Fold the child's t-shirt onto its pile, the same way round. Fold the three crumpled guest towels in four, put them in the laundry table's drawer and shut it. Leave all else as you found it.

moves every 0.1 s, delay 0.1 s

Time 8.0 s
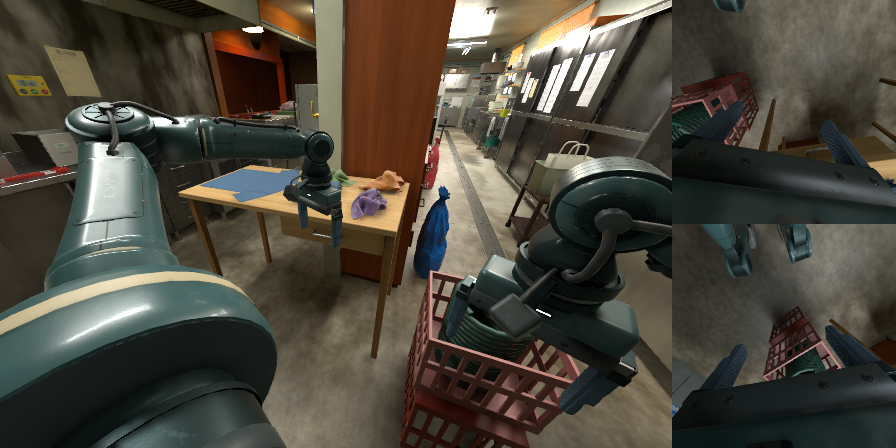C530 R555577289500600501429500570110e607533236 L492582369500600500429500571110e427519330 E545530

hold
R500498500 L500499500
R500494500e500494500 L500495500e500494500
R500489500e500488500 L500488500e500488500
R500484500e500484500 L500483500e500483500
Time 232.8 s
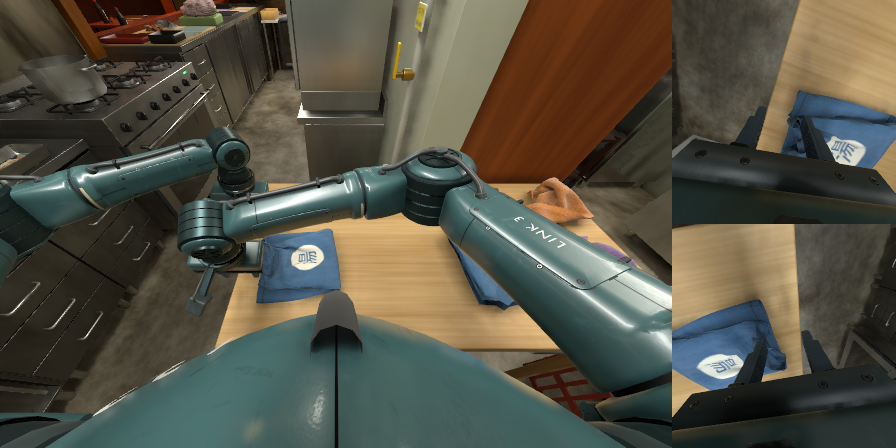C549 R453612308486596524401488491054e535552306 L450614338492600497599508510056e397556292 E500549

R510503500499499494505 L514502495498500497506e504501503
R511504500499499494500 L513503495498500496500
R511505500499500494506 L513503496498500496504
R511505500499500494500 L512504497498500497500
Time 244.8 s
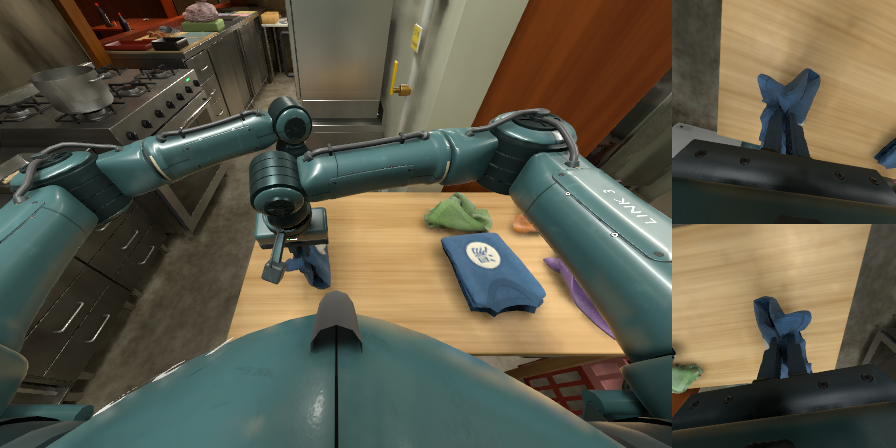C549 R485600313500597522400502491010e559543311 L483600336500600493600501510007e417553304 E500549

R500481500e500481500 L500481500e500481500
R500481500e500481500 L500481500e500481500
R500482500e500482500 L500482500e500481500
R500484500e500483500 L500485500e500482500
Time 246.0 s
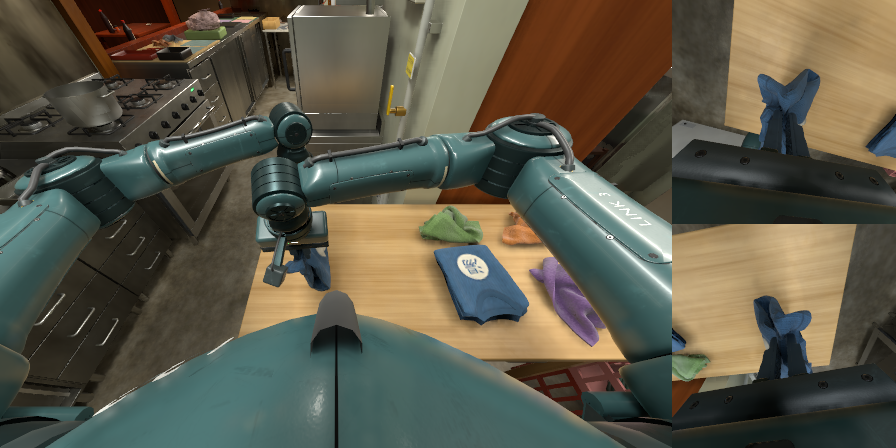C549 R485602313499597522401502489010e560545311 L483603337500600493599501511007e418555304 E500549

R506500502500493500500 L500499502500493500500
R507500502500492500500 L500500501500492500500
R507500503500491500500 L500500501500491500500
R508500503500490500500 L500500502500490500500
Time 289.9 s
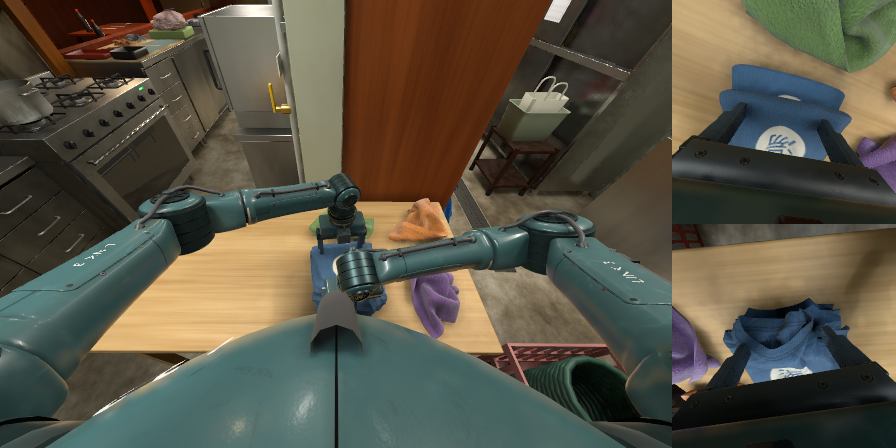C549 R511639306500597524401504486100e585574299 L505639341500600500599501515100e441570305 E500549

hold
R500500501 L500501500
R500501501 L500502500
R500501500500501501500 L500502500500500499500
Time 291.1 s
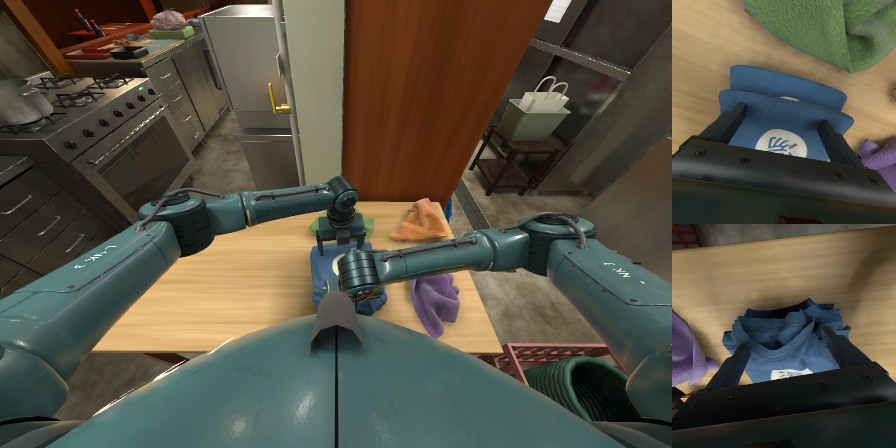C549 R511639306499597524401503486100e586575299 L505641341500600500599500515100e441571305 E500549

hold
L500502500
R500501500
hold
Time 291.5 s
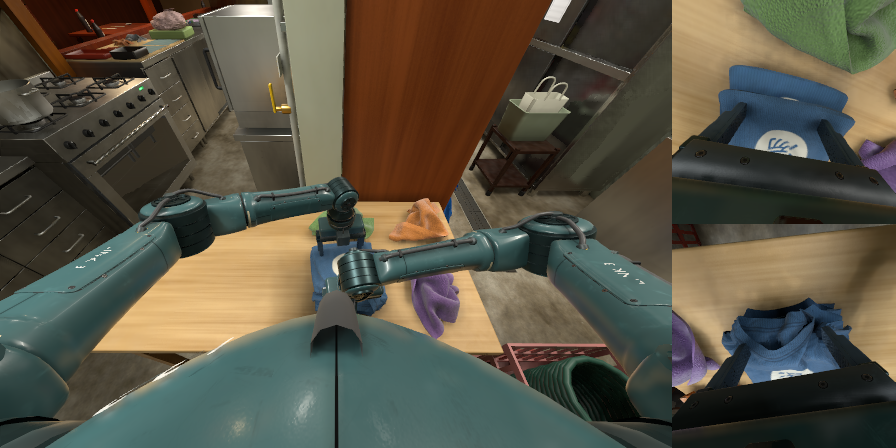C549 R511640306500597524401503486100e586575299 L505642341500600500599500515100e441572305 E500549

hold
R500501500 L501501500
hold
L500502500
R500501501
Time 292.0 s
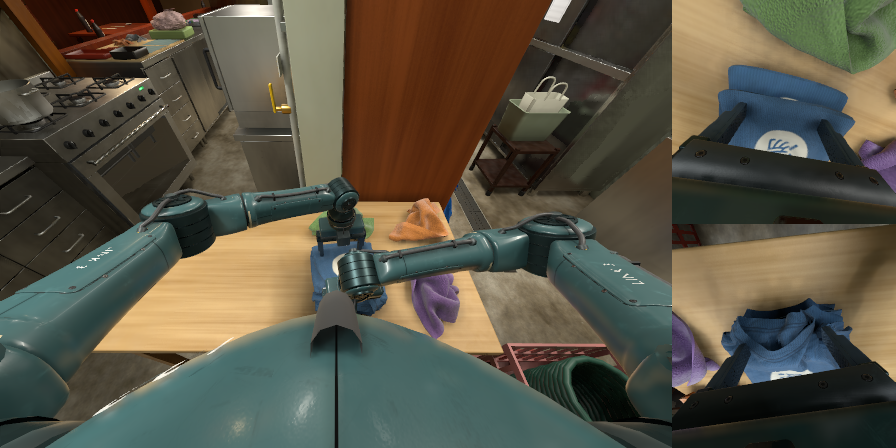C549 R511640306500597524401503486100e586575299 L505642341500600500599500515100e442572305 E500549

L500501501
R500501500 L500501502
R500501500 L500501503
R500501500 L499501504
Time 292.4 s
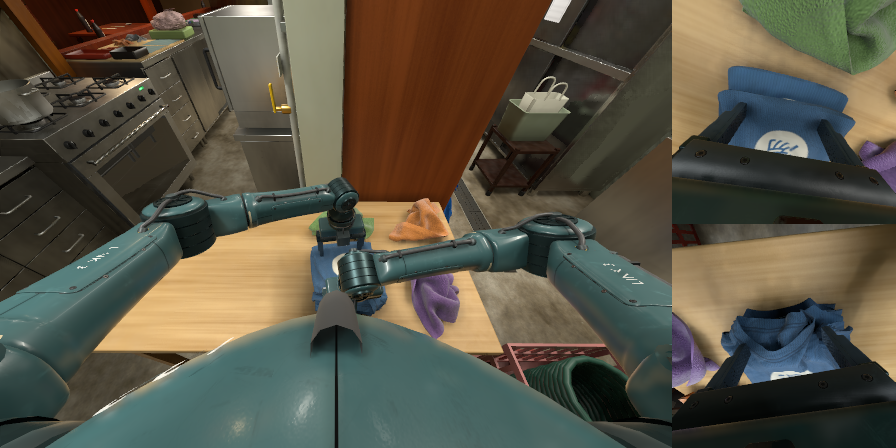C549 R511640306500597524401503486100e586575299 L505642342500600500599500515100e442572305 E500549

R500501500 L499501505
L500501505
R500501500 L500501505
L499501505
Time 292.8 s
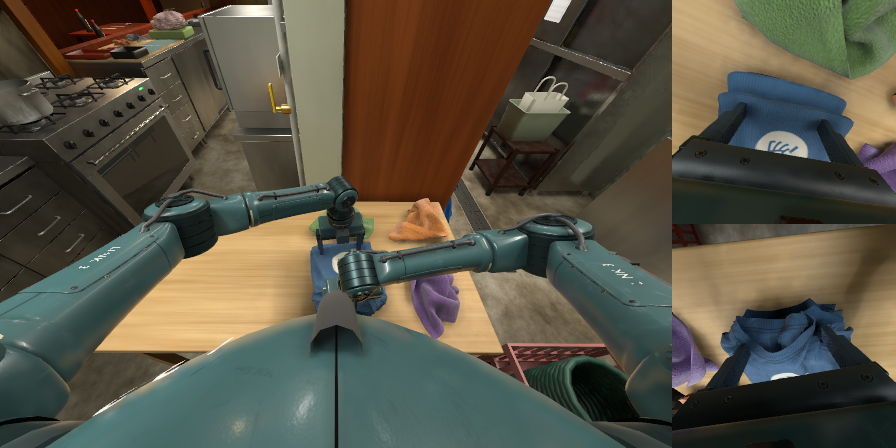C549 R511641306500597524401503486100e586576299 L505642343500600499599500515100e443572305 E500549

R500501501 L499501505
L499501505
R500501500 L499501505
L500501505
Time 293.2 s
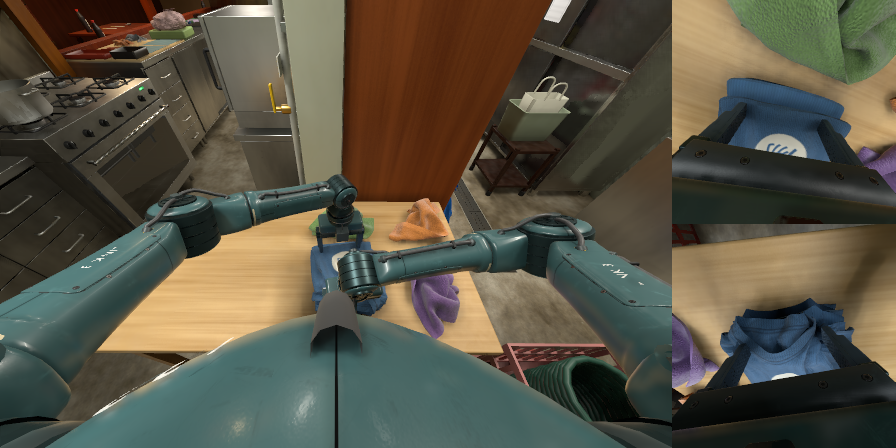C549 R511641307500597524401503486100e585576298 L505643346500600499599500515100e444572305 E500549

R500501500 L500501505
L499501504
R500501500 L499501504
hold
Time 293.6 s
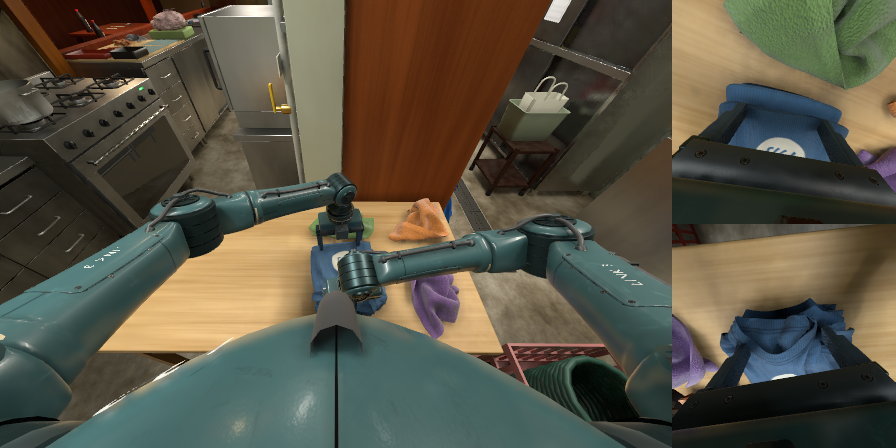C549 R511641307500597524401503486100e585576298 L504643347500600499599500515100e445571305 E500549

R500501500 L500501502
hold
hold
L500501500
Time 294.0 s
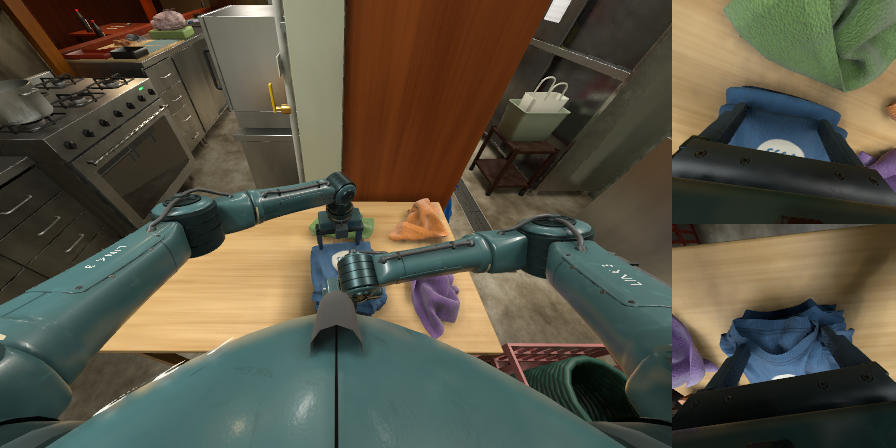C549 R511641307500597524401503486100e585576298 L504643348501600500599500515100e445571305 E500549

hold
L500500500
R500495500 L500492500
R500487500 L500481500501500501500
R500482501 L500474500
R500480501 L500472500
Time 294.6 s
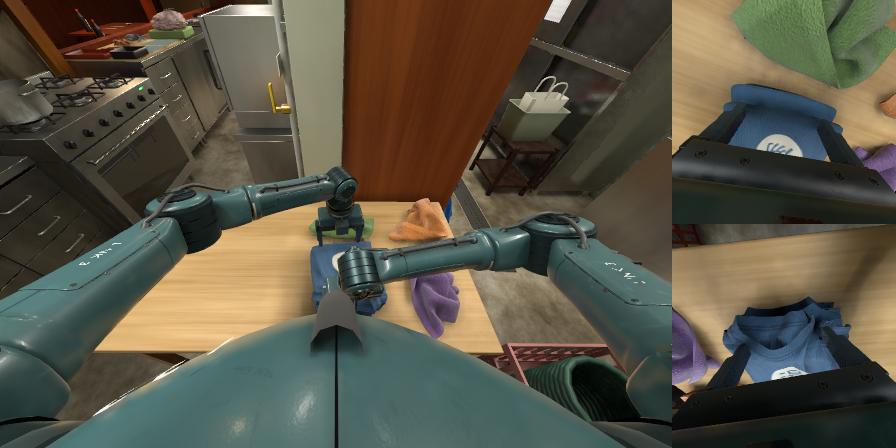C549 R511637307499597524401503486100e586574299 L504636348500600501599500515100e444568306 E500549

R500480500500499499500 L499476500500496500500
R500480500500499499497 L499482500500491500497
R500481501499499500500 L498484500500487500500
R502482501497498500496 L496484500500485500500
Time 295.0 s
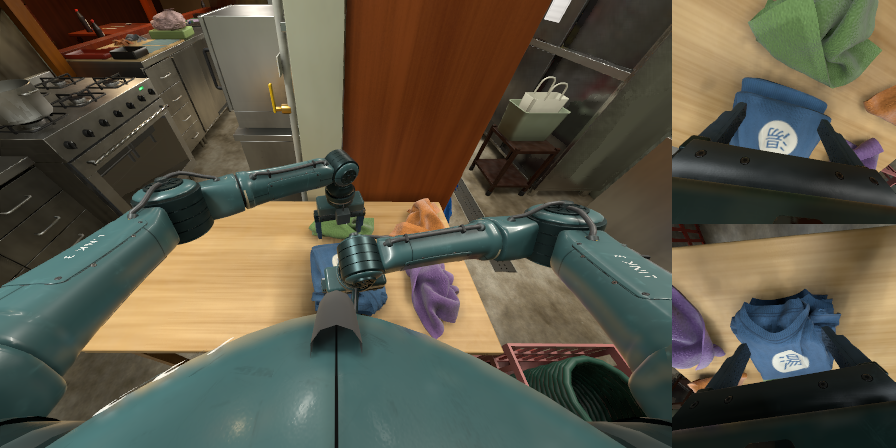C549 R512628307500597523401503485097e586570301 L504627348500600501596500527097e441565307 E500549

R505482501497497499500e506486503 L493484500500485500500
R508482501497497499500e508485502 L491484500500484500496
R512482502496497500500 L489485500500483500500
R515482502496497500495 L487486499500483500500
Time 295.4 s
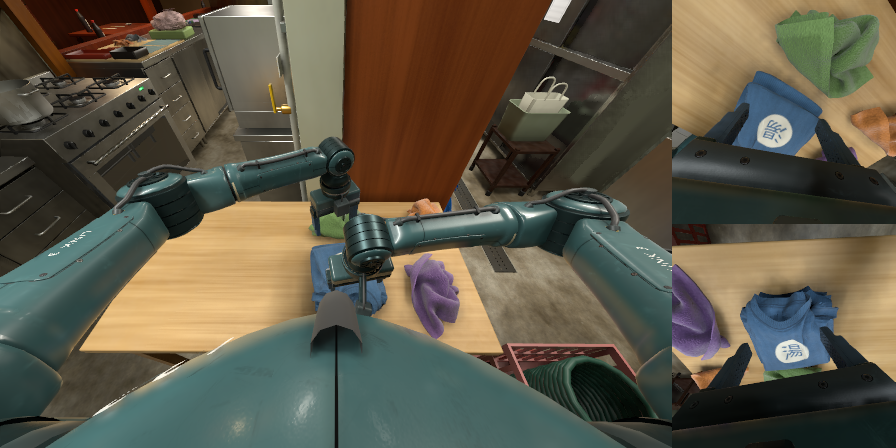C549 R515620307499598518402503480096e590564301 L500620348500600501587500550093e437563307 E500549

R518482504496497499500 L484487499500483500500
R521484504496497499500 L481488500500482500495e483494499
R524484504496497499500 L478488500499482500500e480493498
R527485504496497500496 L477489499499483500500
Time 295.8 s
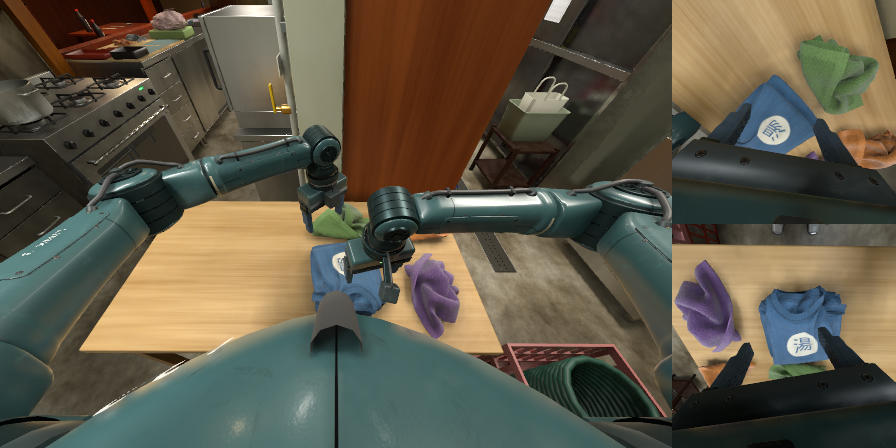C549 R524612309499599512403503475091e599559298 L492614348500600501570500571088e429560307 E500549

R529487505497497500500 L476491499500483500500
R531488505497497499500 L475493499500483500496
R532489505496497499500 L473494500500484500500
R533491506496498499496 L472495500500485500500
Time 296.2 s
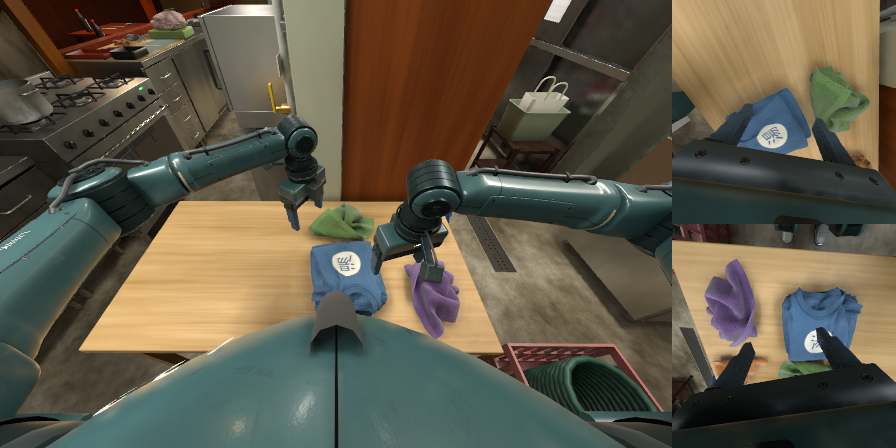C549 R538606311499600507404501471087e611554290 L481610347500600501549499587084e419559304 E500549

R533494506497498499500 L473496499500486500500
R532495506497497500500 L473497499500486500497
R531496505497498500500e519492479 L474498500500487500500
R530497505498498499497e516492481 L475498500499488500500
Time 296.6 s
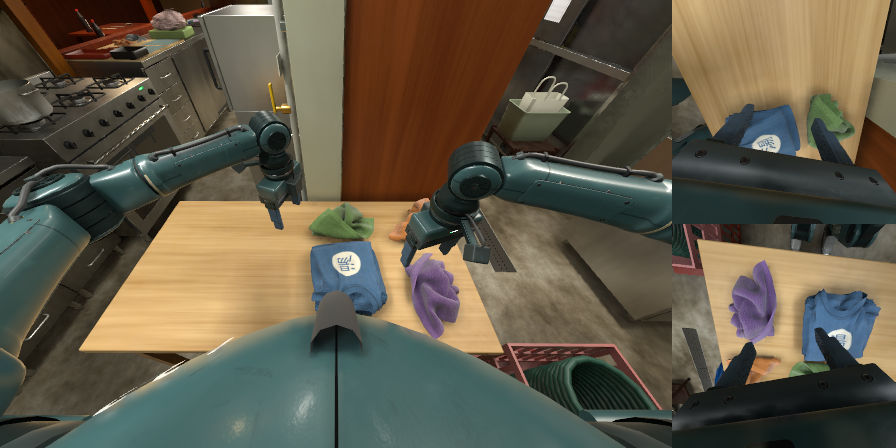C549 R552604313499600502406500467083e621551281 L469609347500600501530499595081e410559300 E500549

R528498505498498499500e513495483 L477499500499490500500
R524499504e511495485 L480500500500491500500
R515500502499499500500e506496491 L487500500
Re503500496 L495500500500498500500
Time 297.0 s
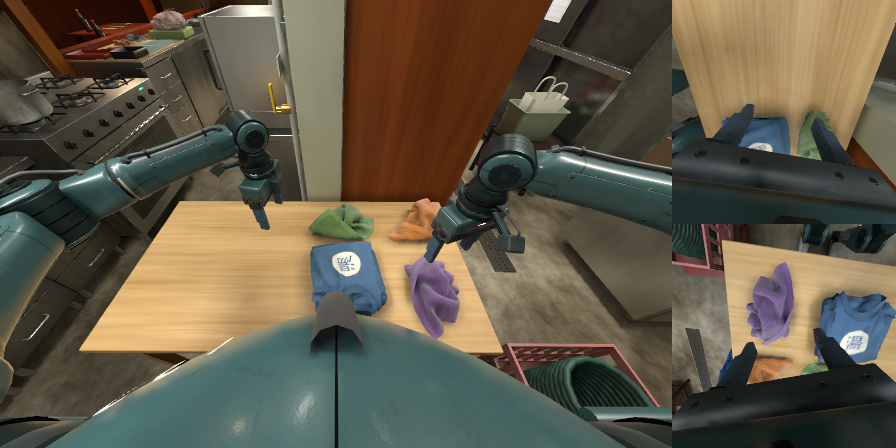C549 R562603315500600500406500465080e626549274 L460609347500600501517499598081e405559297 E500549

R501500500
hold
hold
hold
R498500504500497499500 L502501503501502500500
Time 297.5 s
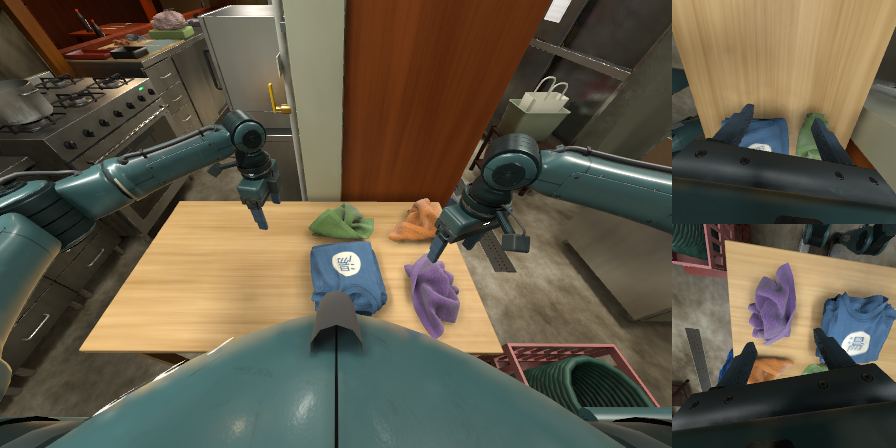C549 R563603315500600500406500465080e626549274 L460609347500600501517499599081e404559297 E500549

R498500507501494499500 L503501506502503500497
R498501509501492499500 L504501507502504500500
R498501509501491499497 L505501507502504500500
R498500509501490500500 L505502508502505500500
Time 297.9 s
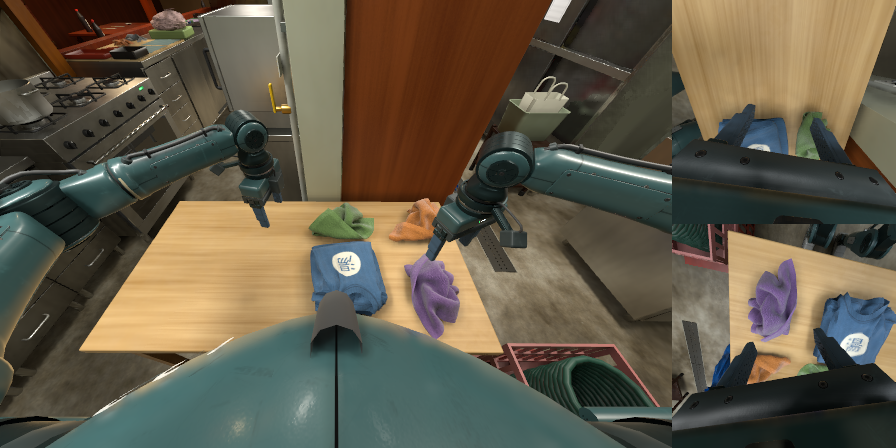C549 R562604318501600501410502456080e624549277 L461609349500600503521497598078e406559298 E500549

R498500510501489500500 L505502509502505500500
R497501511502489499500 L505502509503505500500
R497501512502489499497 L506502509503505499497
R497501512501488499500 L506502510503505499500
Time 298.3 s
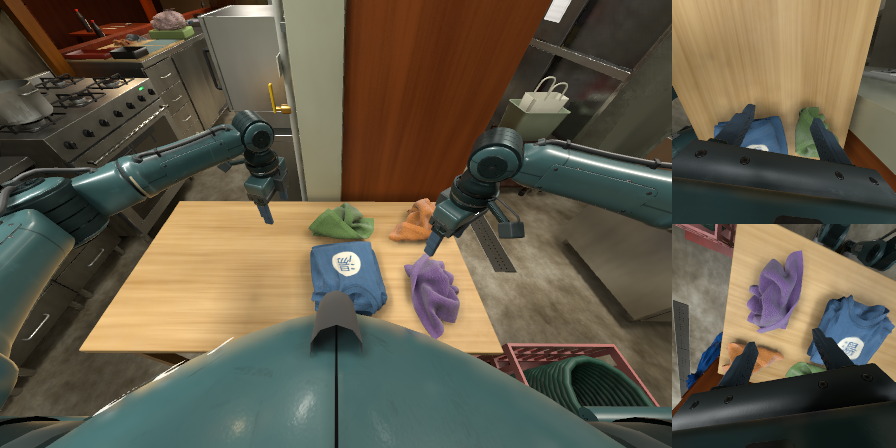C549 R560604323502600504419504442074e622550280 L464610353500600507529493596077e409559299 E500549

R497502512501487499500 L506503510503506500500
R496502513502487499500 L506503510503506500500
R496502513502487499496 L506503510503506499500
R496502513502486499500 L506503510503507499500
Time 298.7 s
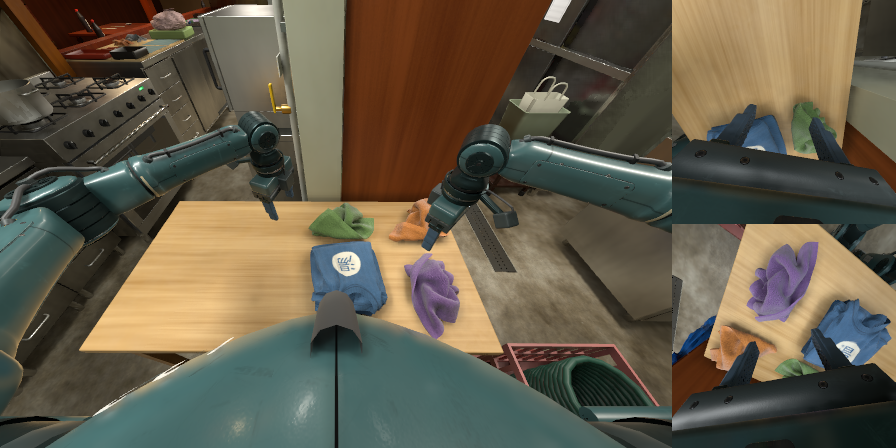C549 R559605328503600506432506427070e619550283 L466611358502599511537489592075e411560300 E500549

R496502513502485499500 L507503511503507500497
R496502514502485499500 L507503511504507500500
R495503514502485499496 L507503510504507500500
R495503514502485499500e494497507 L507504509504507500500
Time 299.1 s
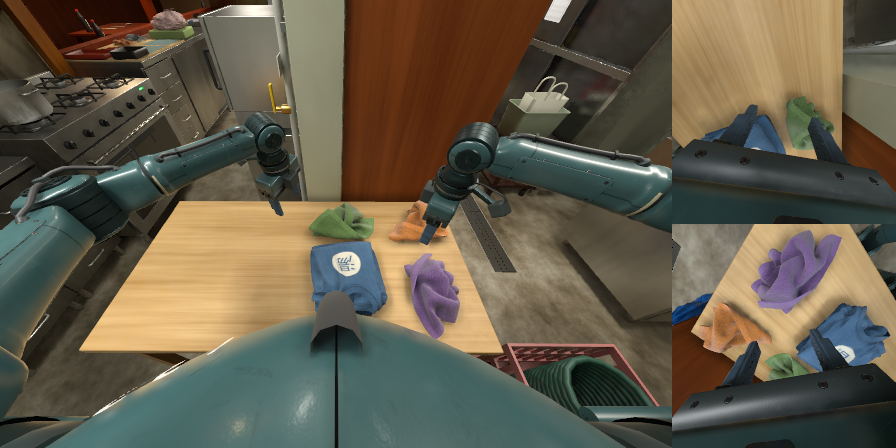C549 R557606334503600510451510414066e616551286 L469613362504599516547484587072e414560301 E500549

R495503514502484499500 L507504510504507499497
R495503515502484499500 L507504510504507499500
R495504515502484499496 L507504510504507500500
R495504514502484499500 L507504510504508500500
